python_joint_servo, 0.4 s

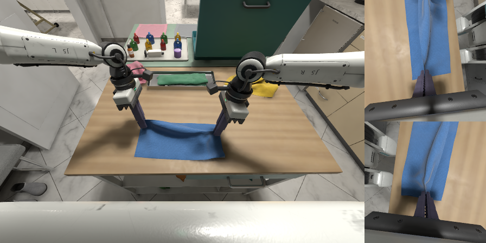R joints 94 40 -107 104 -80 72 -29, 409 -136 858, -14 14 -98, 99 1 -14, 3. L joints 104 32 -123 90 -60 68 -44, 441 154 863, -23 -14 -96, -97 0 24, 2. Torso joints 352. Base. Head 0 55. Camera 142 0 1310, 57 0 -82, 0 -100 0
right.servo_j([1.636, 0.692, -1.861, 1.818, -1.388, 1.259, -0.505])
right.gripper.move(0.003)
left.servo_j([1.818, 0.564, -2.145, 1.571, -1.044, 1.194, -0.771])
left.gripper.move(0.002)
torso.move(0.352)
base.move(0.000, 0.000, 0.000)
head.move(-0.001, 0.962)

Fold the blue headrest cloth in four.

right.servo_j([1.633, 0.692, -1.862, 1.815, -1.391, 1.257, -0.508])
right.gripper.move(0.006)
left.servo_j([1.810, 0.558, -2.142, 1.553, -1.038, 1.203, -0.781])
left.gripper.move(0.000)
